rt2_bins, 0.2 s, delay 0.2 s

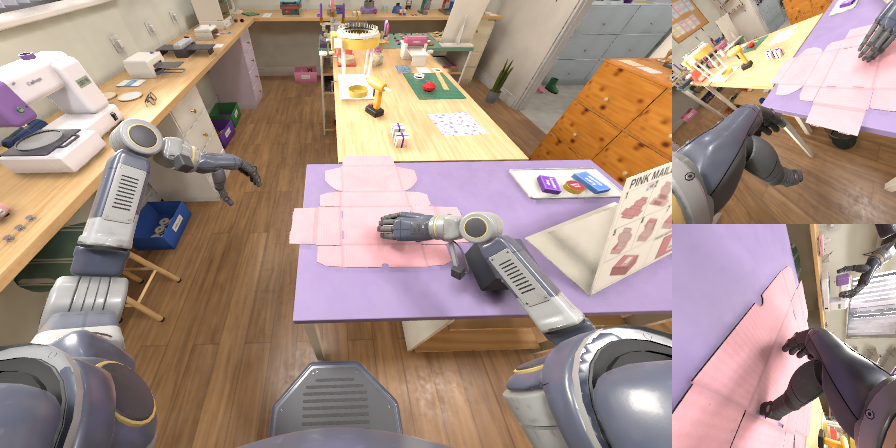R 499 -200 817, 59 2 -81, 3 100 4, 88, tips 19 -11 122, 21 91 125, 4 94 125, -12 95 122, -28 96 107. L 565 237 938, -6 -19 -98, -73 68 -9, 75, tips 15 -2 124, 21 -92 126, 4 -92 125, -12 -93 121, -27 -93 108. Base. Head -2 51. Camera 105 -3 1361, 62 -2 -78, -3 -100 0

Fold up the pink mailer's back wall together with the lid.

0 128 134 128 128 128 128 56 127 131 128 124 124 129 128 128 128 128 128 128 128 128 128 130 128 128 122 135 134 54 128 128 128 128 128 128 128 128 128 128 128 128 128 128 128 128 128 128 128 128
